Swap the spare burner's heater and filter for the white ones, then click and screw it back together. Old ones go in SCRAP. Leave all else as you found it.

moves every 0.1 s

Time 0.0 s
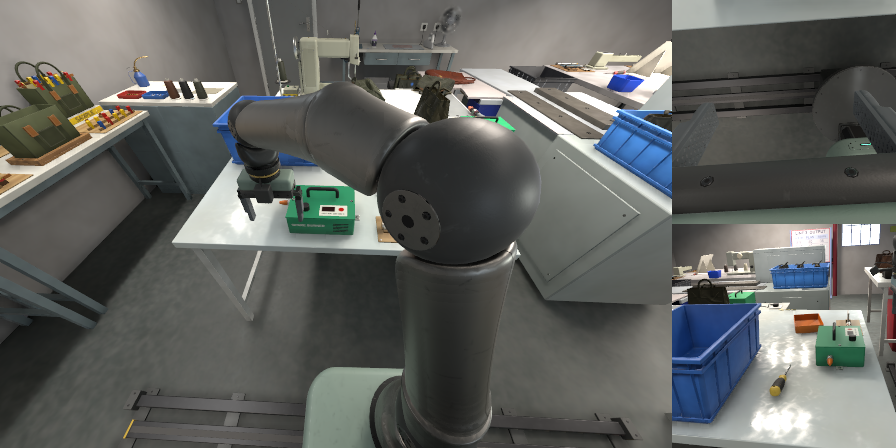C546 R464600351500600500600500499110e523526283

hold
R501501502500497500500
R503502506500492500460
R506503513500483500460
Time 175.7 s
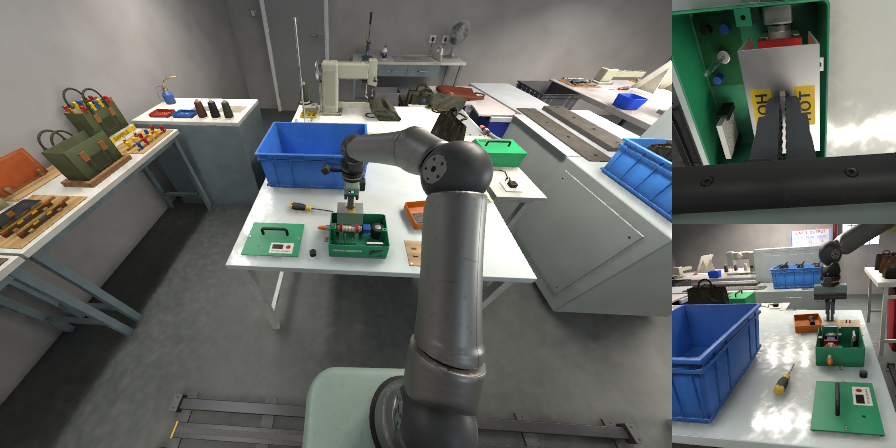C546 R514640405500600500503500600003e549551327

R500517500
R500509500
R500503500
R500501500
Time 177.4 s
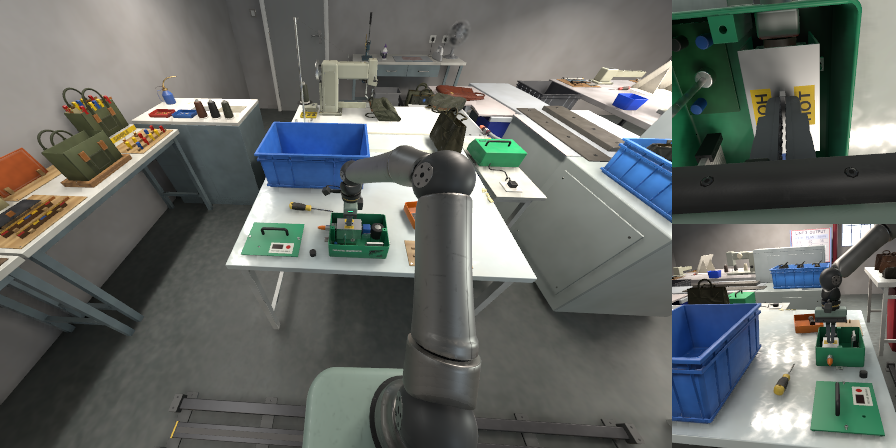C546 R514660405500600500503500600003e548558333

R500501500
hold
hold
R500500500500500500522
hold
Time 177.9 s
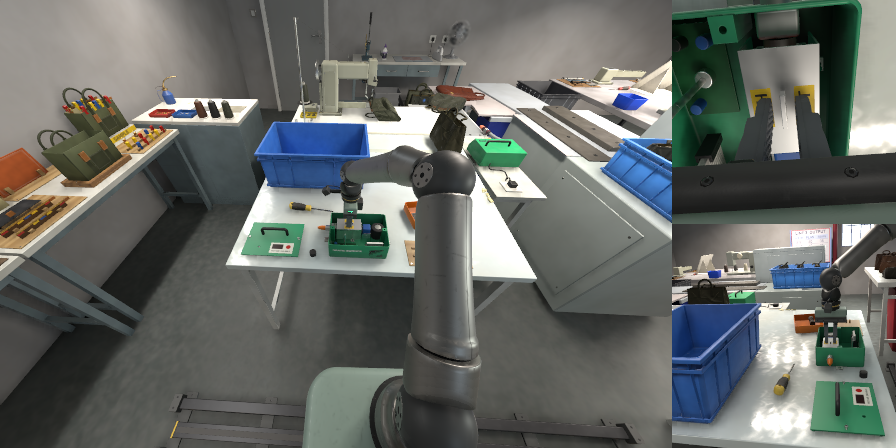C546 R514660405500600500503500600018e548558333

R500501500
hold
R500497500
R500490500
R495483500
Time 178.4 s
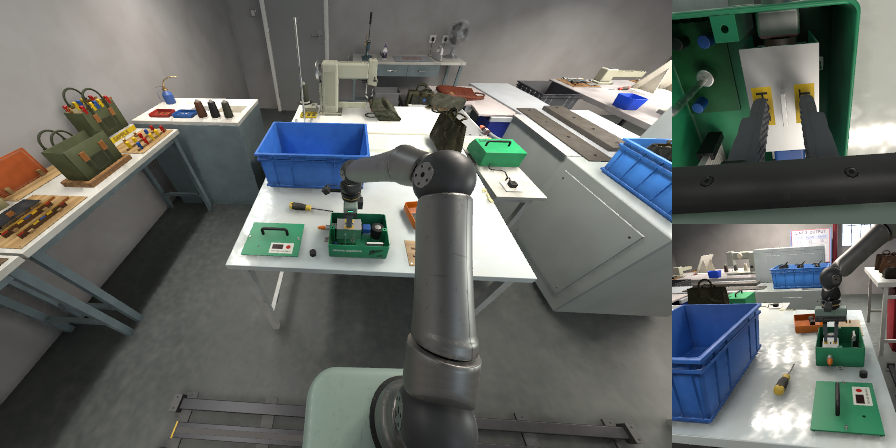C546 R514659404500600500503500600025e548557332

R485478500
R472482499500500500505
R460492499
R453500499
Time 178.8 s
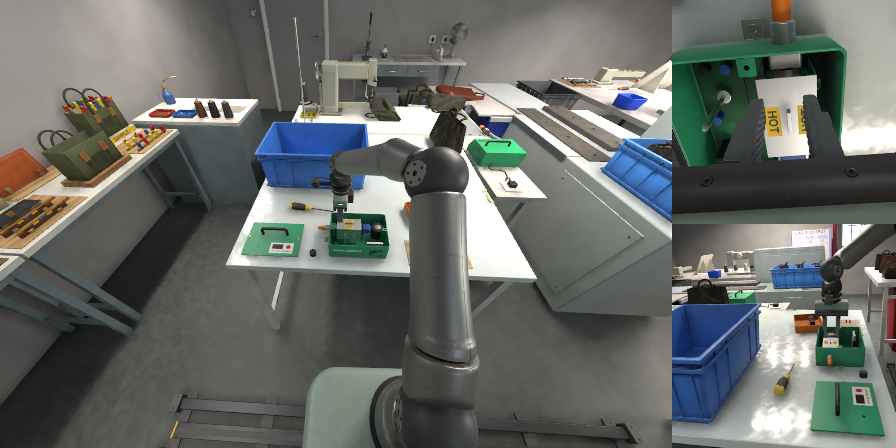C546 R502652404500600500503500600030e542556332

R450503498
R449504498
R448505499e472516509
R449505499e472518509
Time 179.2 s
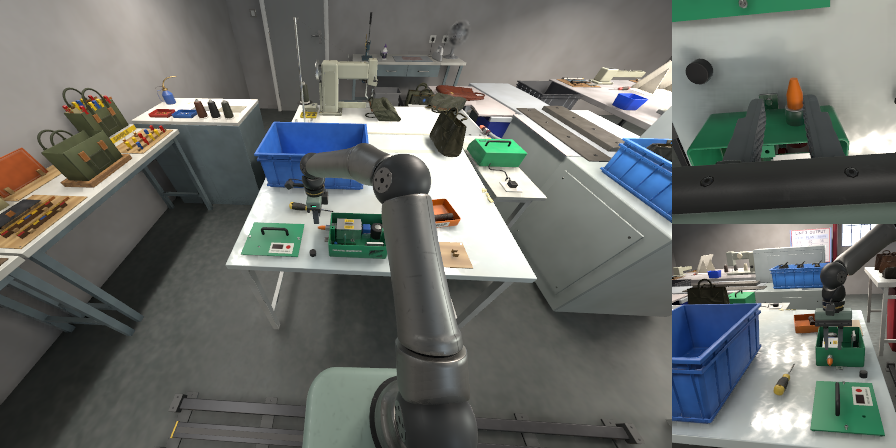C546 R483653403500600500503500600030e530561335

R450504499
R449504499
R449505499
R450505499
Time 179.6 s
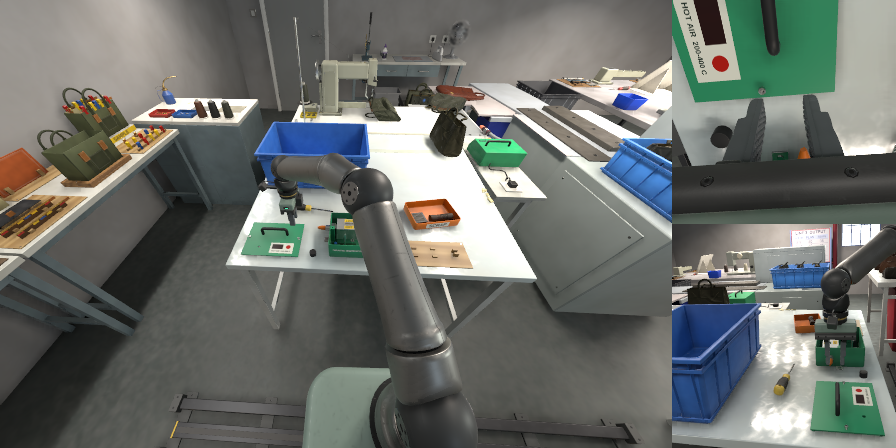C546 R457655402500600500503500600030e515571337

R452505499
R460504499
R473503499
R486501500
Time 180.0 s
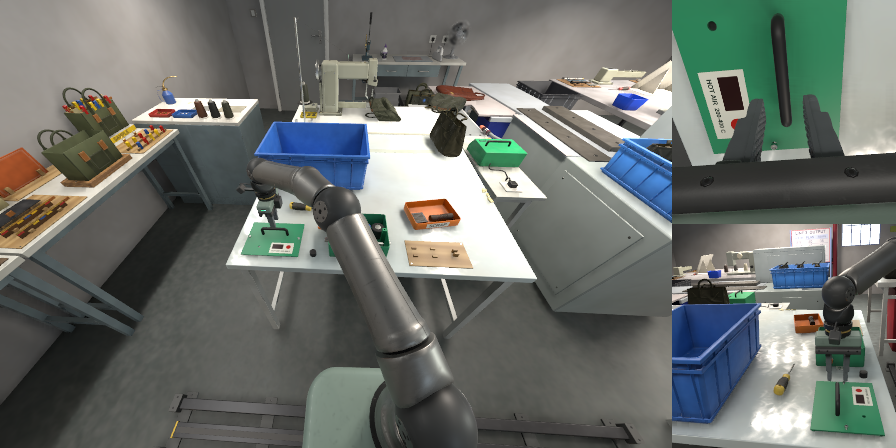C546 R440657402500600500503500600030e502581337

R494500500
hold
hold
R500505500
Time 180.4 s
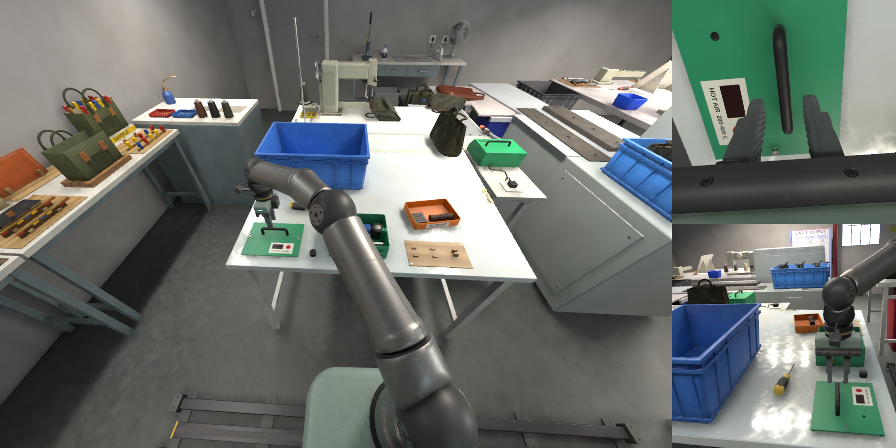C546 R439657402500600500503500600030e500582337

R500511500
R500519500
R500523500
R500521500
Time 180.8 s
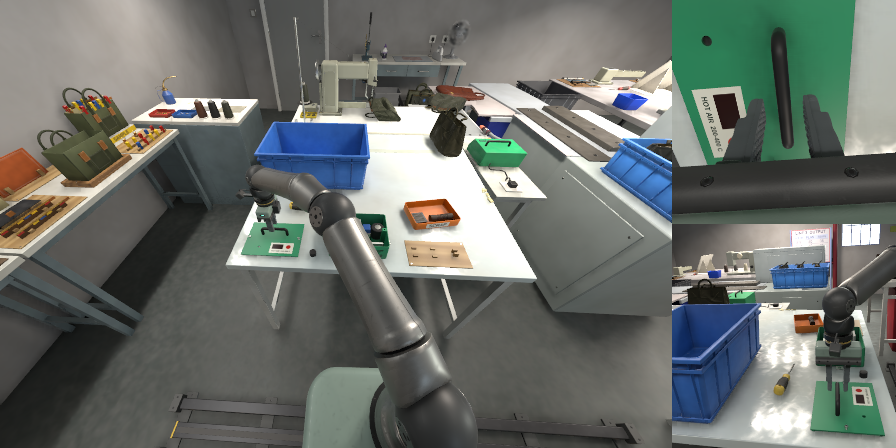C546 R439664402500600500503500600030e500585338

R500516500
R500510500
R500506500500500500470
hold
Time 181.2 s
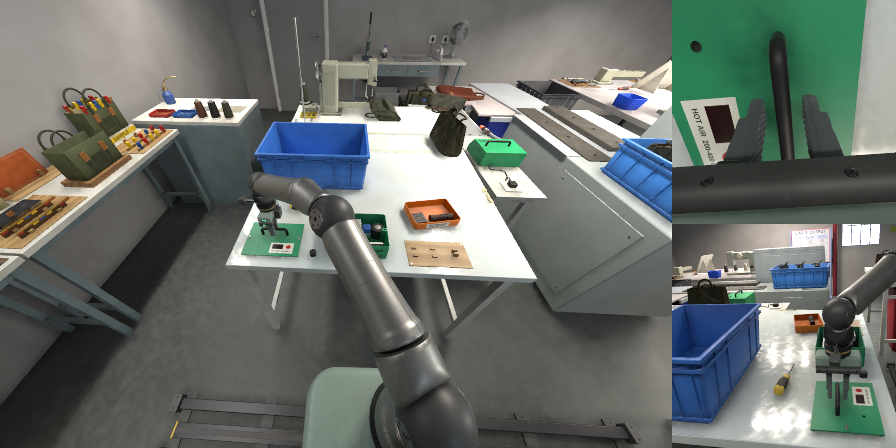C546 R439669402500600500503500600015e500587339

hold
hold
R500499500
R501494500
R505486500
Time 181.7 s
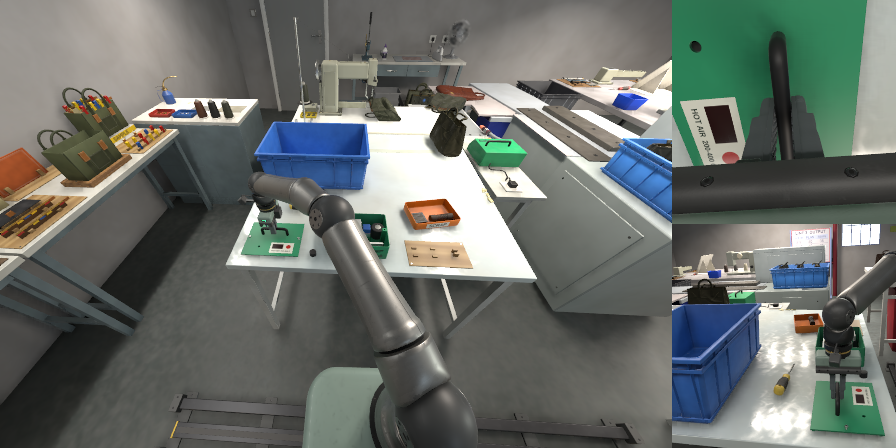C546 R439669402500600500503500600011e500587338

R514474499
R524466499
R533464500
R539467500
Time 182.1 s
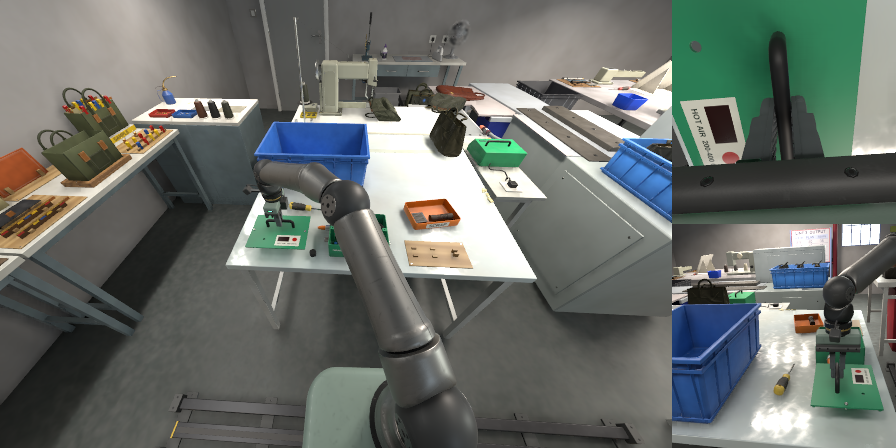C546 R449656402500600501503499600011e508574337

R543470499
R544473499e535472493
R546477499
R548482499
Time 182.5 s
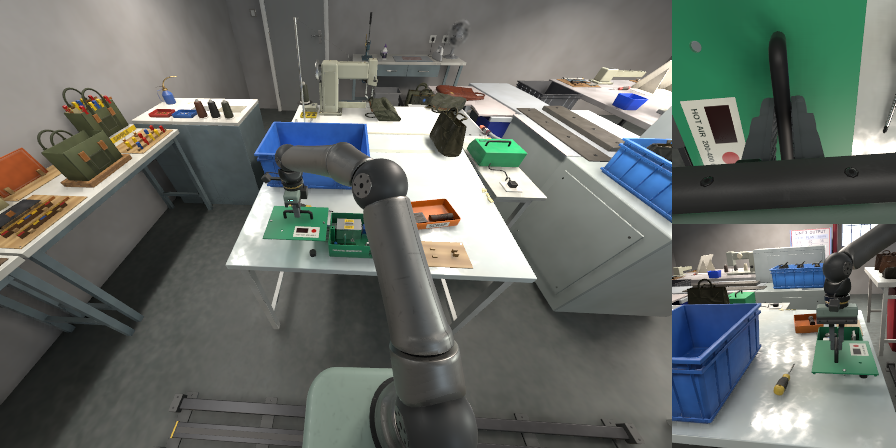C546 R468644401500600500503500600011e524561334

R549488499
R551493499
R551497499
R552499499
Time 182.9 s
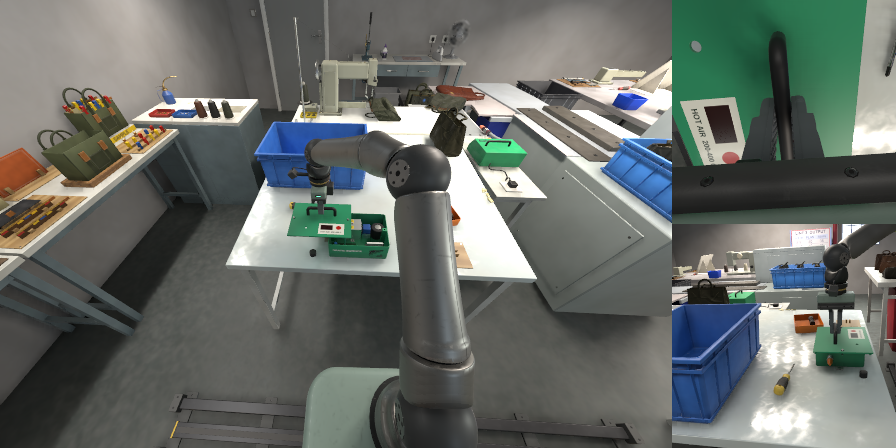C546 R491641401500600500503500600011e537553329

R552500499
R552499499
R549501499
R544504499
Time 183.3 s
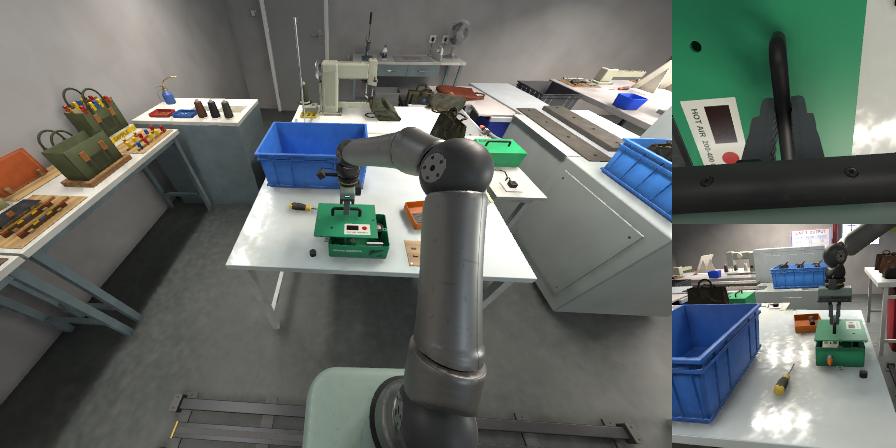C546 R513641401500600500503500600011e548549325

R531509499
R518513499
R507512500
R502508500
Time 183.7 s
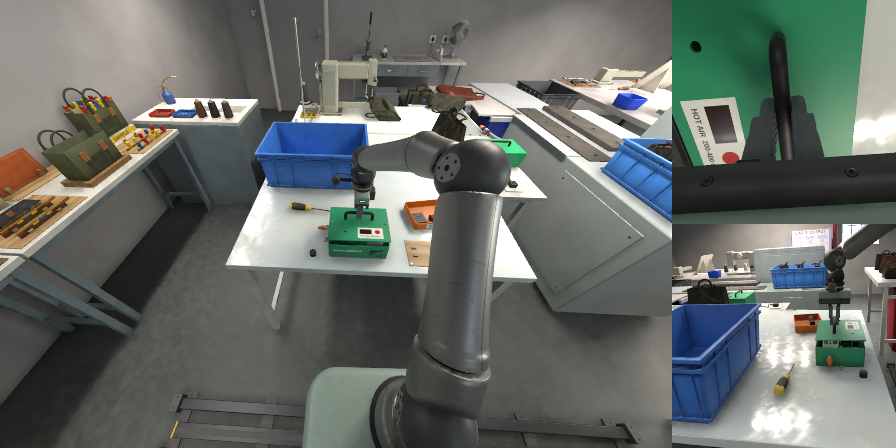C546 R522646401500600500503500600011e553549325

hold
hold
hold
R500500500
hold
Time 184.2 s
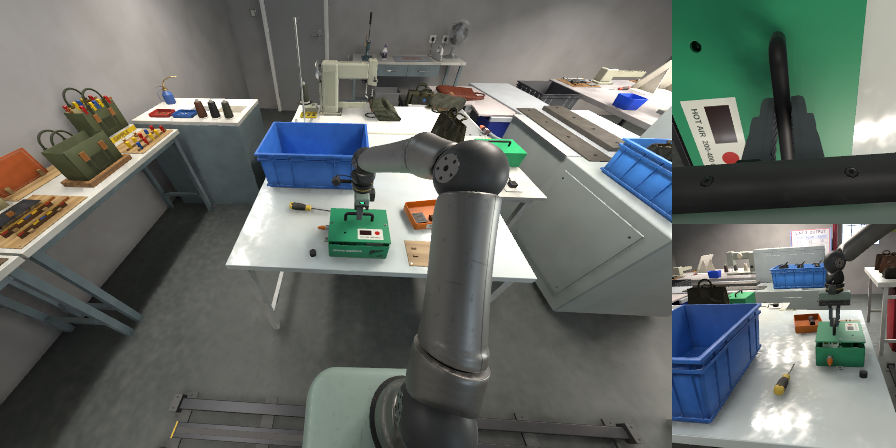C546 R523647401500600500503500600011e553549325

R501502500
R501503500
R500504500
R500503500
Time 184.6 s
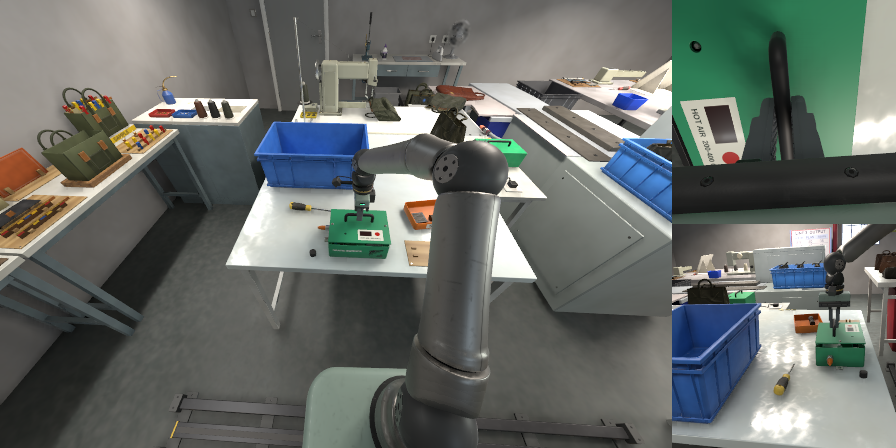C546 R523649401500600500503500600011e553550325

R500502501
R500500502
R499500501
R498500499
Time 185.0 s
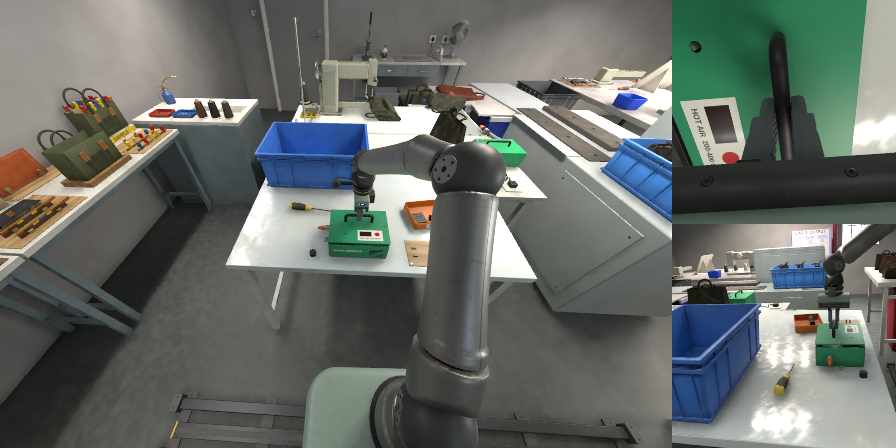C546 R523649401500600500503500600011e553551326

R499500497
R501499497
R503499499
R503499501
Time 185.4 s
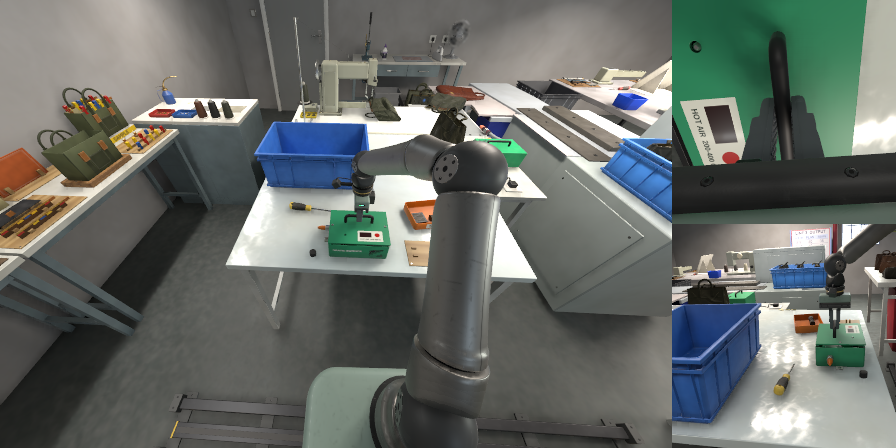C546 R523650401500600500503500600011e553550325

R501500502
R499500503
R497500501
R497499499
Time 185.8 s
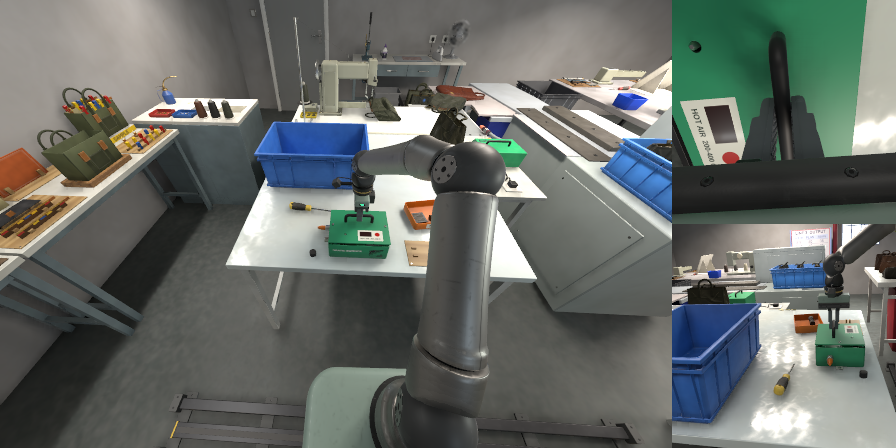C546 R523650401500600500503500600011e553551326

R499499497
R502500497
R503500499
R503499501
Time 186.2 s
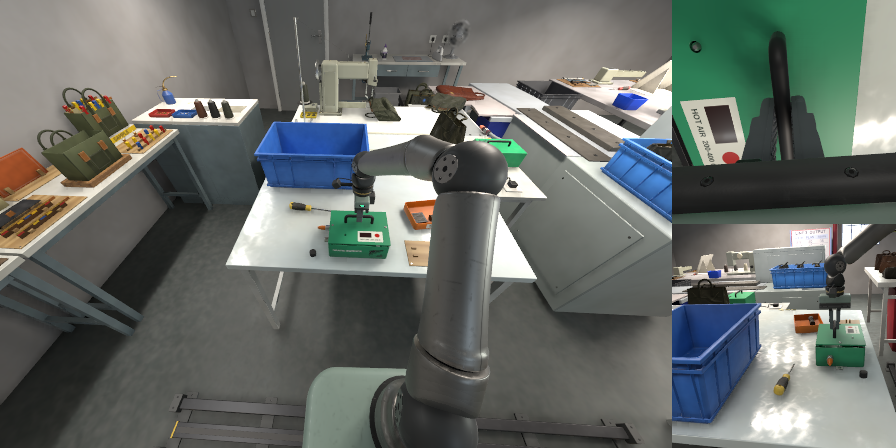C546 R523650401500600500503500600011e553550326

R500499502
R499500503
R498500501
R497499499
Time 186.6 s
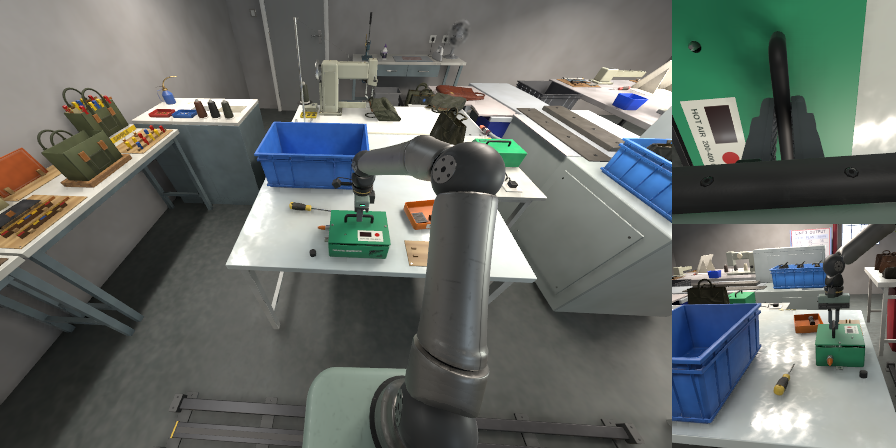C546 R523650401500600500503500600011e553551326

R499499497
R501500497
R503500499
R502500501
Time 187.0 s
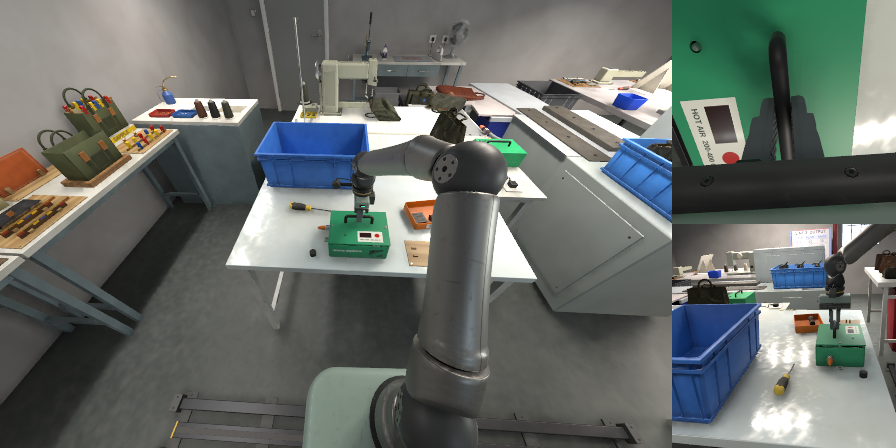C546 R523650401500600500503500600011e553550326

hold
R499500501
hold
hold
